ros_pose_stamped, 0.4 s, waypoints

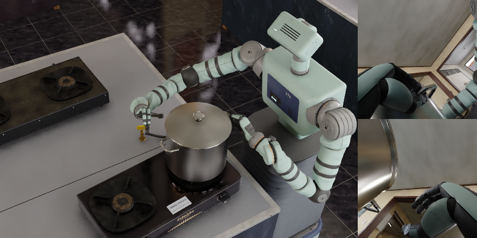R 625 -146 287, 39 91 -14, 5 12 99, 30, tips 12 18 105, 18 60 105, 3 61 106. L 334 -23 278, 26 -87 -41, -12 40 -91, 0, tips 14 -37 102, 17 -45 104, 4 -46 102. Camera 1173 994 1524, -37 -62 -69, -86 50 1
right_pose: {position: {x: 0.6249, y: -0.1458, z: 0.2866}, orientation: {x: 0.150, y: 0.738, z: 0.645, w: 0.130}}
right_gripper: {position: 0.0297}
right_thumb: {thumb_x: 0.0122, thumb_y: 0.0183, thumb_z: 0.1045}
right_index: {index_x: 0.0178, index_y: 0.0605, index_z: 0.1053}
right_middle: {middle_x: 0.0035, middle_y: 0.0608, middle_z: 0.1056}
left_pose: {position: {x: 0.3338, y: -0.0231, z: 0.2785}, orientation: {x: -0.123, y: 0.832, z: -0.536, w: 0.079}}
left_gripper: {position: 0.0000}
left_thumb: {thumb_x: 0.0140, thumb_y: -0.0369, thumb_z: 0.1019}
left_index: {index_x: 0.0171, index_y: -0.0452, index_z: 0.1036}
left_middle: {middle_x: 0.0036, middle_y: -0.0460, middle_z: 0.1024}

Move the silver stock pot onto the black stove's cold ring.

right_pose: {position: {x: 0.6243, y: -0.1458, z: 0.2869}, orientation: {x: 0.150, y: 0.738, z: 0.644, w: 0.130}}
right_gripper: {position: 0.0299}
right_thumb: {thumb_x: 0.0123, thumb_y: 0.0180, thumb_z: 0.1046}
right_index: {index_x: 0.0177, index_y: 0.0603, index_z: 0.1052}
right_middle: {middle_x: 0.0035, middle_y: 0.0610, middle_z: 0.1056}
left_pose: {position: {x: 0.3402, y: 0.0113, z: 0.2798}, orientation: {x: -0.105, y: 0.833, z: -0.538, w: 0.070}}
left_thumb: {thumb_x: 0.0148, thumb_y: -0.0485, thumb_z: 0.0969}
left_index: {index_x: 0.0172, index_y: -0.0365, index_z: 0.1004}
left_middle: {middle_x: 0.0036, middle_y: -0.0447, middle_z: 0.1024}
